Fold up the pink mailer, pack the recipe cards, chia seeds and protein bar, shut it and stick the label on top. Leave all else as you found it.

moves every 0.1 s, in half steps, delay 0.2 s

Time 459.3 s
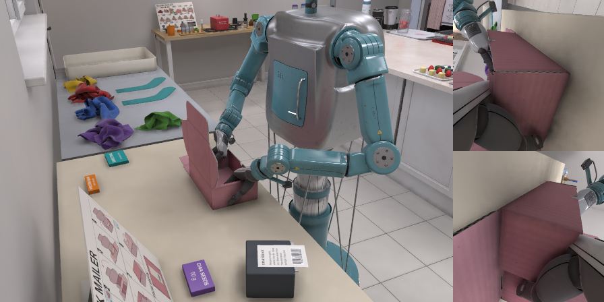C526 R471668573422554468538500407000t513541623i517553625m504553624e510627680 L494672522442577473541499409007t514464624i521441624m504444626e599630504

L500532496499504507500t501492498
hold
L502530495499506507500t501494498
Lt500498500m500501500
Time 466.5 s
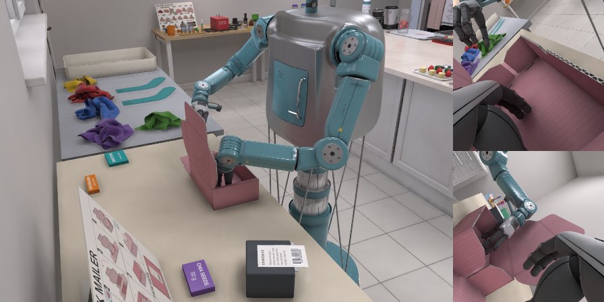C526 R466649599480578441517444419052t515513624i521580625m504580625e510609701 L488674539499600500538501408078t514499624i521407626m504407625e565628507

R463540575482498464500
R467542567487500471500 Lt501498500
R479524536493500485500 Lt501499500
R492508508
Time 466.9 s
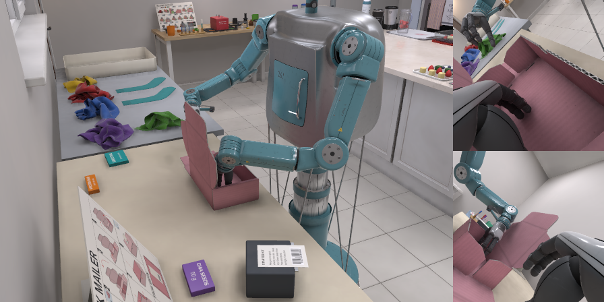C526 R460655613500572430503430428052t515513624i521580625m504580625e514615698 L488674539498600500538501408078t514500624i521407625m504407625e565628508

hold
hold
hold
hold
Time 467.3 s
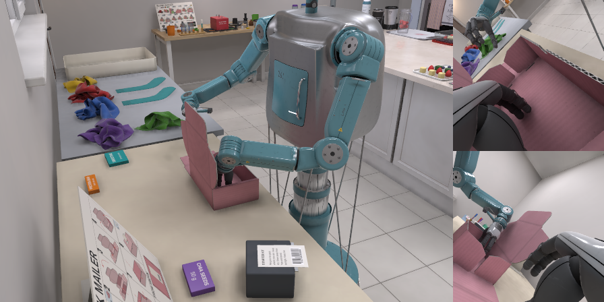C526 R459656616503570429500429429052t515513624i521580625m504580625e513616696 L488674539498600500538501408078t514500624i521407625m504407625e565628507

R498502496
R498502495
Lm500500501
hold
hold
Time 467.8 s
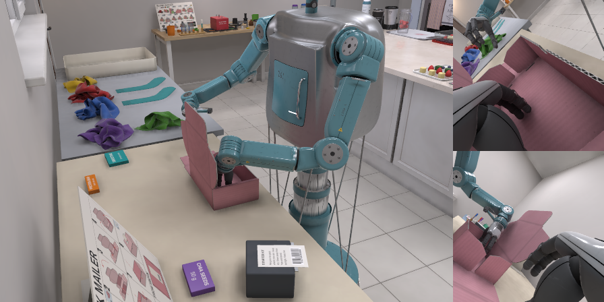C526 R459656615503571429500429429052t515513624i521580625m504580625e513616696 L488674539498600500538501408078t514500624i521407625m504407625e565628507

R501518493
R504536489e501514487
R507544486500502500500e503518481
R505544487501502502500e504518481 L508532494
R505544487e505520478 L507532497
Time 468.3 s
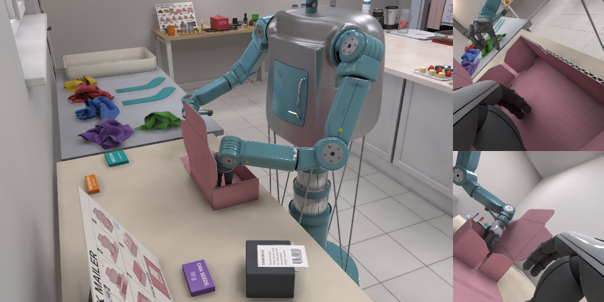C526 R460660614503571429500429429052t515513624i521580625m504580625e513618695 L488674539498600500538501408078t514500624i521407625m504406625e565628507

R507542486501502502500e505518478 L505532502
R507528486e504512485
R504512485
R504504485500500500500
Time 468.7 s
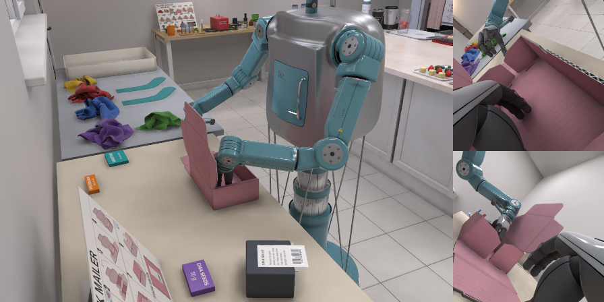C526 R461669612501571429500429429052t515513624i521580625m504580625e514622690 L488674539498600500538501408078t514501624i521408625m504408625e565628508

R503502483t500498501
R503502488
R501502488t501500501
R502498490
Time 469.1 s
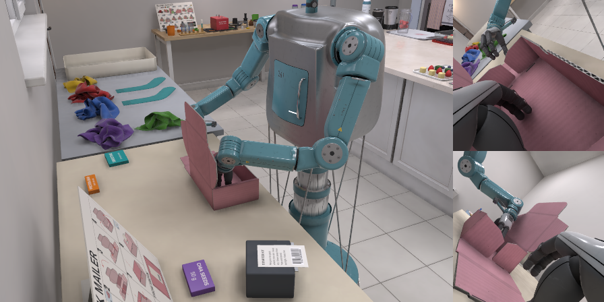C526 R462669610500571430500430429052t514513624i521580625m504580625e514622689 L488674539498600501538501408078t514502624i521409625m504409625e565628508

R503492492
R501486493t503504500
R500482491t504506500
R500480491t504507500
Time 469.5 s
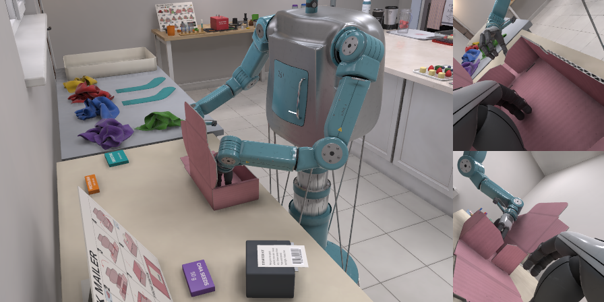C526 R463668609500571430500430429056t513509625i521580625m504580625e515622690 L488674539498600501538501408078t514502624i521409625m504409625e565628508

R502478490t505509500
R504476485t505511500
R506472480t506512500
R510468474t506513500 L508532494
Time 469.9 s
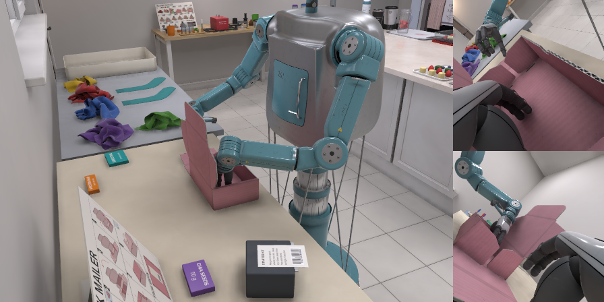C526 R463664608500571430501430429058t513507624i521580625m504580625e515620692 L488674539498600501538501408078t514502624i521409625m504409625e565628508

R512468468t506514500 L511532491
R513474466t507515499 L511532491
R514484468t507516499e496500500
R510496474t507515499e498504496
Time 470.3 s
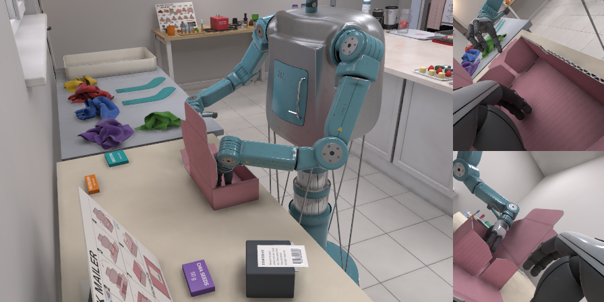C526 R464657606499572430501430428058t513508624i521580625m504580625e515618695 L488674539498600501538501408078t514501624i521408625m504408625e565628508

hold
Rt504501501
Rt502495501
Rt501491502
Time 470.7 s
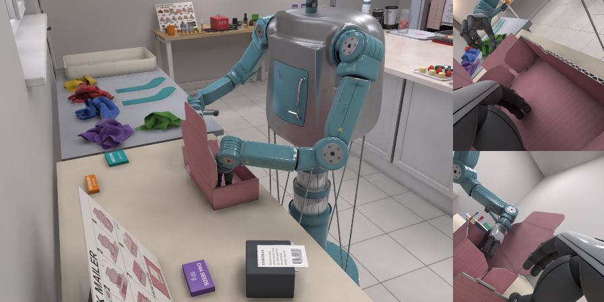C526 R465654602500571430501430429039t518526623i521580625m504580625e514618695 L488674539498600500538501408078t514500624i521407625m504407625e565628508

Rt501488502
Rt500487502
Rt500486501
Rt500485501
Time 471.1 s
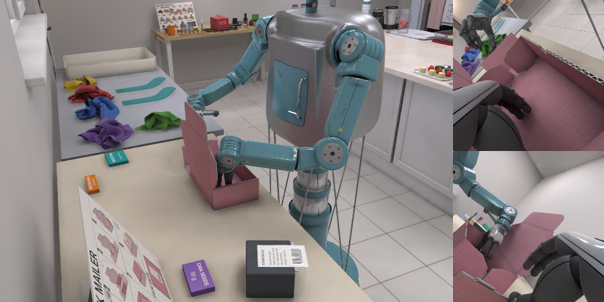C526 R465654602500571429500429429041t518525623i521580625m504580625e514618695 L488674539498600500538501408078t514500624i521407625m504407625e565628507

Rt500486501
Rt501488501
Rt502490500
Rt503495500
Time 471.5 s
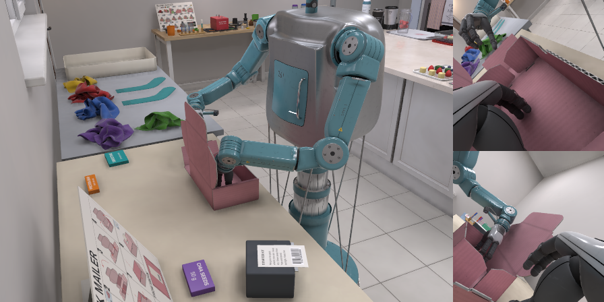C526 R465654602500571430501430429051t515514624i521580625m504580625e514617695 L488674539498600500538501408078t514500624i521407625m504407625e565628508

Rt505500500
Rt506505501
Rt507507501
Rt507509501
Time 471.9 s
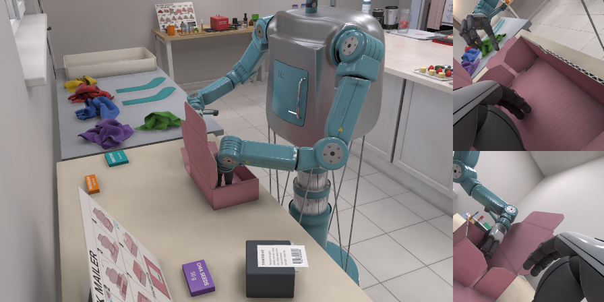C526 R465654603499572430501430428062t512503624i521580625m504580625e514617696 L488674539498600500538501408078t514500624i521407625m504407625e565628507

Rt508511501
Rt508513501
Rt508512501
Rt507510500
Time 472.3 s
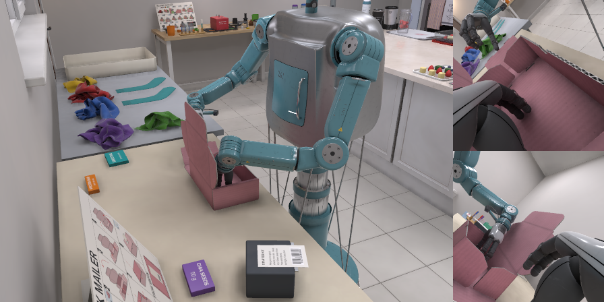C526 R465654603499572430501430428059t513506624i521580625m504580625e514617696 L488674539498600500538501408078t514500624i521407625m504407625e565628507

R504510489
Rt505499500
Rt504495501
Rt503492501
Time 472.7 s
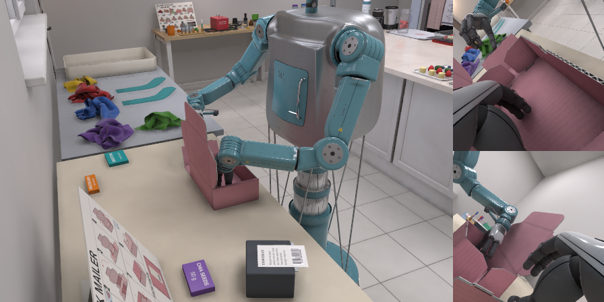C526 R465654602500571430501430429043t517522624i521580625m504580625e514617695 L488674539498600500538501408078t514500624i521407625m504407625e565628507

R502508495t502490501
R492508517t502488501
R480508544498498496500t501487501
R475526553t501490501
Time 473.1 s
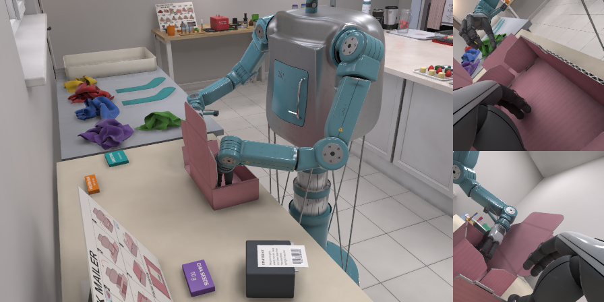C526 R465654602500571429501429429043t517522624i521580625m504580625e514618695 L488674539498600500538501408078t514500624i521407625m504407625e565628507

R476548545t498499500
R485568524t497503499
R492574508
R499554498t498502500
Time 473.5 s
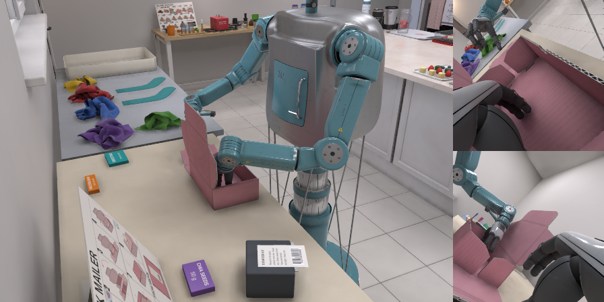C526 R462659611502570429500429430056t518509625i521580625m504580625e514618694 L488674539498600500538501408078t514500624i521407625m504407625e565628507

R500524496
R507504477e502502499
R518500452t499497500i500502500m500502500e505506498
R520484443t500494500i500503500m500503500e509504500 L507532497
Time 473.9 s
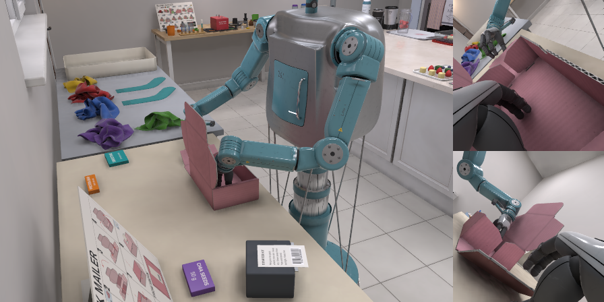C526 R461670612502570429500429430050t516515624i521580625m504580625e514623689 L488674539498600500538501408078t514500624i521407625m504407625e565628507

R518464446t500495500i500501500m500501500e506496508 L505532502
R516444451500498500500t500495500i500504500m500504500e498486514
R516432453500494500500t500499500i500502500m500502500e489482516
R518428448500490500500t501494500i500507500m500507500e478482510
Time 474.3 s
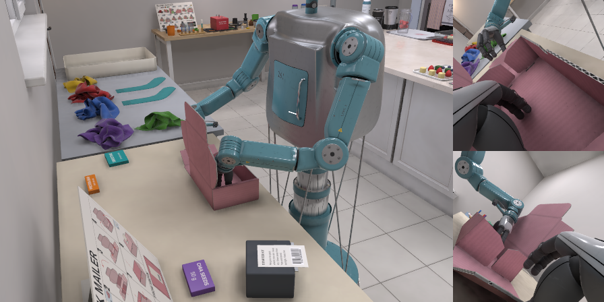C526 R465666602501571429500429429057t515510624i521582625m504582625e515623689 L488674539498600500538501408078t514501624i521408625m504408625e565628508

R522430442499486498500t501498500i500502500m500502500e468486501
R526436431499482498500t502494500i500506500m500506500e459492487
R529444423500480500500t502494500i500506500m500506500e456498474
R531456418498482501500t503495500e459504461
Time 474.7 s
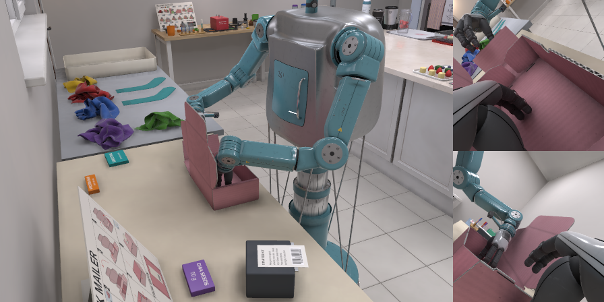C526 R469652592506571430505429429069t514503624i521587625m504587625e510619691 L488674539498600501538501408078t514502624i521409625m504409625e565628508

R533472417497486499500
R531488423499490498500
R528500431t503501501
R517506455
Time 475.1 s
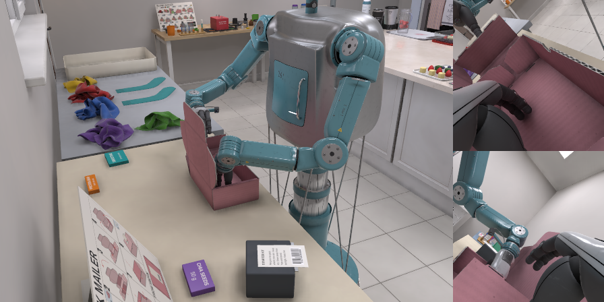C526 R476642576514570430514429431081t514497624i521593625m504593625e502620684 L488674539498600501538501408078t514502624i521409625m504409625e565628508

Rt502502500i500498500m500498500
R484512529t500502500 L509532496
R466520572t500508501i500494501m501497501 L511532491
R454518599500504500500t500517500i500488500m501493500
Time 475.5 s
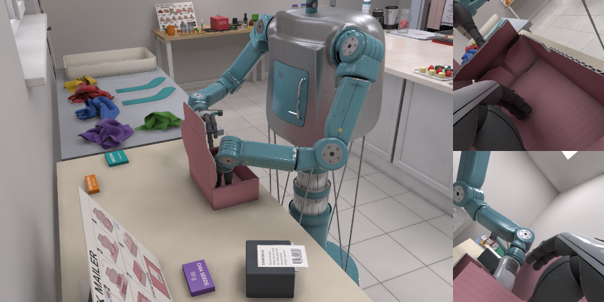C526 R481641567516571431515429431078t516499625i521593625m504593625e500622678 L488674539498600501538501408078t514502624i521409625m504409625e565628508

R452506604500508500500t501527498i500482499m500490499e524470564 L509532491
R453486602500514500500t501528496i499481498m500488499e525460570
R454472599500520500500t499493500i500504500m500499501e527456571
R468476567500516500500t499482501i500512501m500504501e520468550
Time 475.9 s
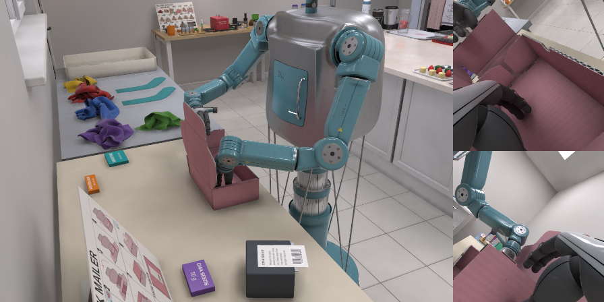C526 R473644584514571431513429431051t516516625i521580625m504585625e504619688 L488674539498600500538501408078t514500624i521407625m504407625e565628508

R485490526e510484522
hold
hold
hold
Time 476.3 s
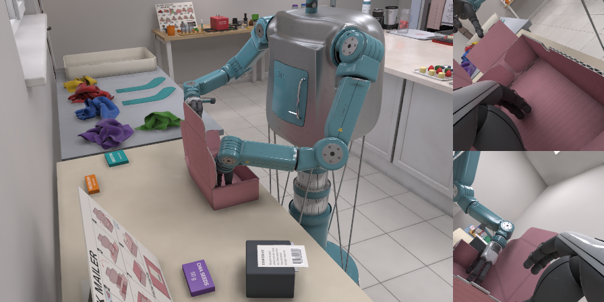C526 R467640599507571429506429430059t515510625i521584626m504585625e508612698 L488674539498600500538501408078t514500624i521407625m504407625e565628507

R488508518510492509500t500505500i500496500m500495500
R478518538519484518500
R471522548525480522500i500496500
R474528544526480524500t500506500i500497500
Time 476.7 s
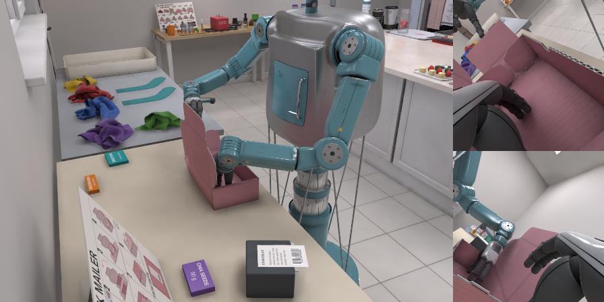C526 R466640600507572431509431428061t515509625i521584626m504585625e507611698 L488674538498600500538501408078t514500624i521407625m504406625e565628508

R474552529520488524500t500501500i500499500
R478572505509496525500e499518483
R497556469500504520500
R514522439495510518500t500502500i500497500m500497500
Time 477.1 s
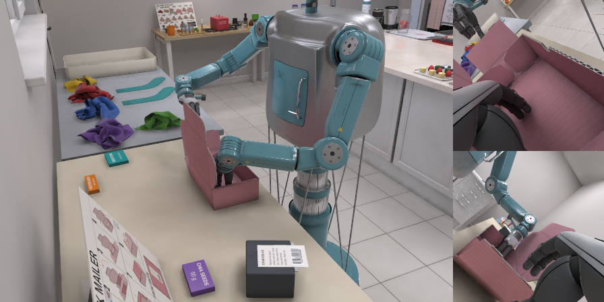C526 R461647610501583444529446421050t516515625i521580626m504581625e502607699 L488674538498600500538501408078t514500624i521407625m504406625e565628508

R530494421490510513500t500503500m500499500
R536486414490510511500t500512499i500492499m500496500
R535490412484510509500t501521496i500487497m500493498
R534502415481510506500t501521495i500486497m500491498e524544465
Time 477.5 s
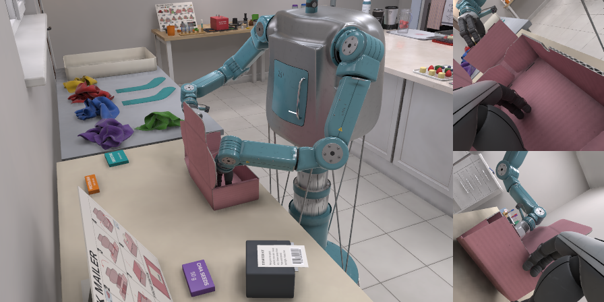C526 R463653600488581442532448421048t515515625i521578626m504579625e505613695 L488674539498600500538501408078t514500624i521407625m504407624e565628508

R533514422482510508500t500493501i500505501m500500501e529546461
R530524430487510510500t499485503i501512503
R526528440500510515500i501514502m500504501
R522526451515508519500i501509501
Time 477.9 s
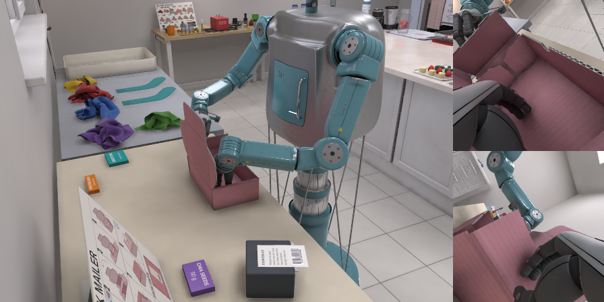C526 R470652582479572434530440425021t516533622i521566623m504572624e510621688 L488674539498600500538501408078t514500624i521407625m504407624e565628507

R515520465522506521500
R510516478525504522500e481498491
R506516484528504523500
R504520485530504524500i500498500
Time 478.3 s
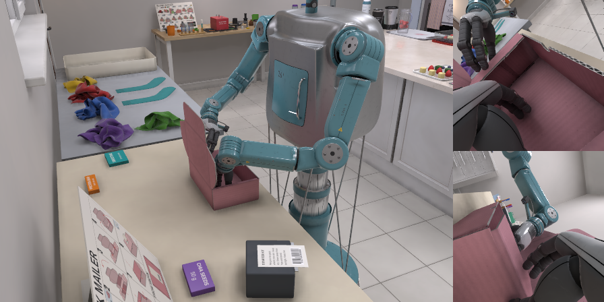C526 R474656573468572438532447422045t515518625i521580626m504576625e508623685 L488674538498600500538501408078t514500624i521407625m504407625e565628508

R501520488533506525500t502505500i500501500
R502522490533504525500t502510499i500497499m500498500
R501520493535504524500t502512499i500496499
R502520495535502524500t503512499
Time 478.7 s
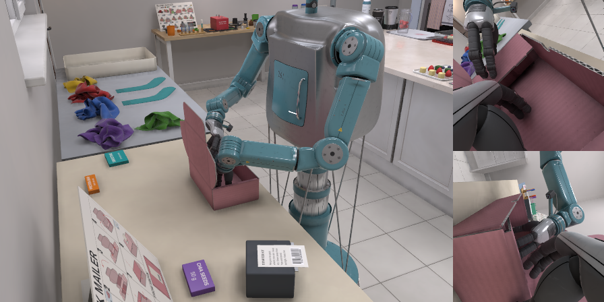C526 R475659571454575453537468413049t513514625i521580626m504576625e513628679 L488674539498600500538501408078t514500624i521407625m504407625e565628507

R499520498527502516500t503513499i500496500m500498500
R495522504514500507500t503513498
R492524508t504513498i500497500m500499499
R494522507t503514497i500494499m500497499
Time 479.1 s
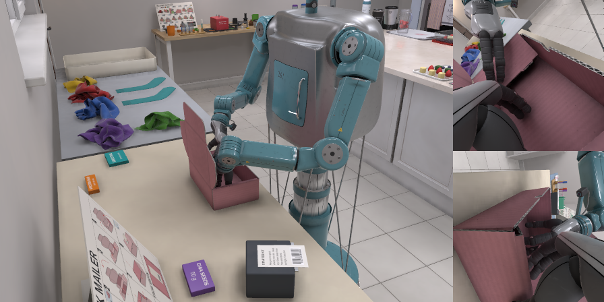C526 R475662571438574473538497407043t513518624i521577625m504574625e517633672 L488674539498600500538501408078t514500624i521407625m504407625e565628507

R496518506t503513498i500493499m500496499
R496516506t503512498i500493499
R496516506t503513498i500493499m500497500
R496516506t503513498i500493499m500497500
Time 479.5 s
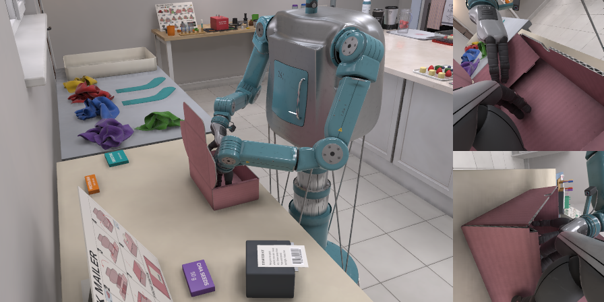C526 R474664572438574474538499407033t513525623i521574625m504571624e517632673 L488674539498600500538501408078t514500624i521407625m504407625e565628507

R496516506t503513497i500492499m500496500
R495516504t503514496i500492498m500496499
R496518506t503515496i500491498m500496499
R496518506t504515496i500490498m500496499
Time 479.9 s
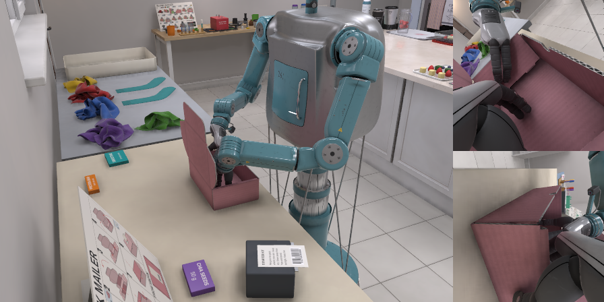C526 R474666574438574474538499407023t513530623i521569624m504567624e517632674 L488674539498600500538501408078t514500624i521407625m504407625e565628507

R494518505t505515496i500489498m500496499
R490518502t505515496i499488497m500495499
R489516500t505517495i499487497m500494499
Rt505518494m500494498
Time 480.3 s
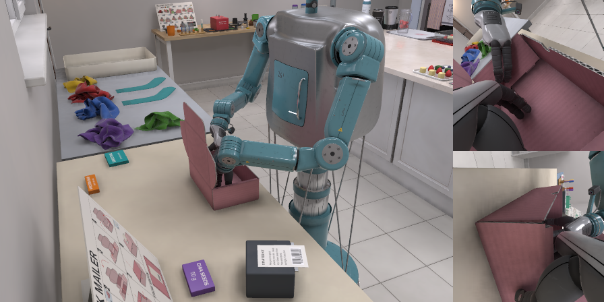C526 R473667574438573473538498407018t512533622i521568624m504564624e517631675 L488674539498600500538501408078t514500624i521407625m504407625e565628507

R490512502t506519493i500488496m500494498
Rt506520493i500487496m501494498
R491510500t506521493m501493498
hold
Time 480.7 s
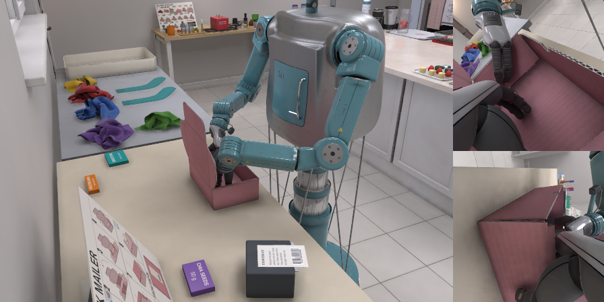C526 R473667574438574473538499408014t512535622i521565624m504562623e516631675 L488674539498600500538501408078t514500624i521407625m504407625e565628507

Rt506522491i499486495m500492497
hold
hold
hold
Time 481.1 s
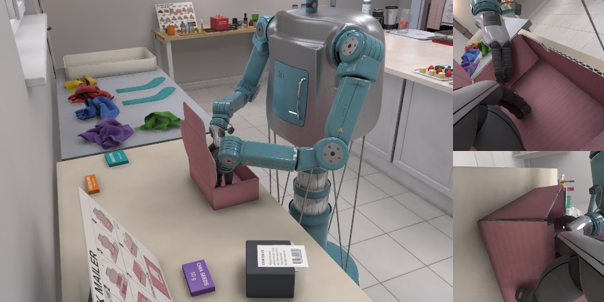C526 R473667574438574474538499407013t513535622i521565624m505562624e516631675 L488674539498600500538501408078t514500624i521407625m504407625e565628507

R491518500
R491526500t506517494i499490497m500493497
R493532499t506513496i500493498m500495498e510504493
R493536499t506510498i500495499m500496499
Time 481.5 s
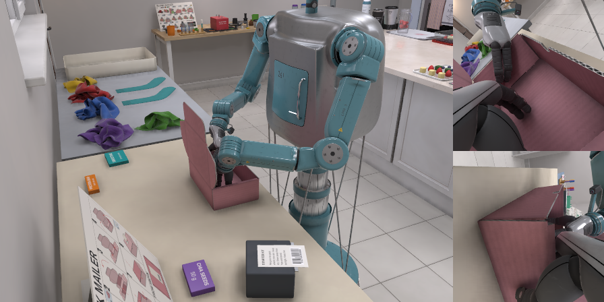C526 R473668575438574473538499407012t513536622i521564624m504562623e516631675 L488674539498600500538501408078t514500624i521407625m504407625e565628507

R496534500t505508498i500499500m500499500
R496530502t504508498i500500501m500499500
R496526502t502508498m500501501
hold
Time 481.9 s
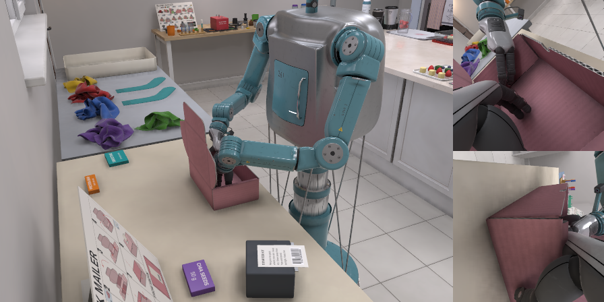C526 R472671574438573473538498407012t514534623i521562623m504560623e517632674 L488674538498600500538501408078t514500624i521407625m504407625e565628508

Rt503507498
Rt503507498i500500499
hold
Rt504514495i500495498m500497499
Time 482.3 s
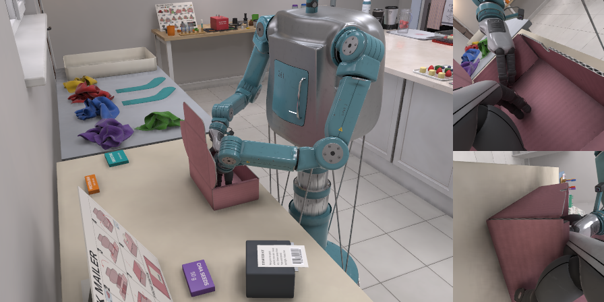C526 R472671574439575474538499407014t513534623i521563624m504562624e517632674 L488674539498600500538501408078t514500624i521407625m504407625e565628508

R495516502t505523491i500488497m500494498
R495514502t505524490i500488496
R496510502t505525490i499489496m500493498
R498508501t505525490i499490496
R497504499i499489496m501494498
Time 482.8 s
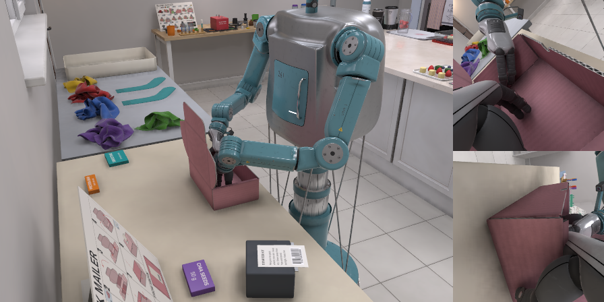C526 R472671574439575475537499407009t513536622i521560623m504560623e517632674 L488674539498600500538501408078t514500624i521407625m504407625e565628508

R497504499
R497504499
Rm500494497
hold
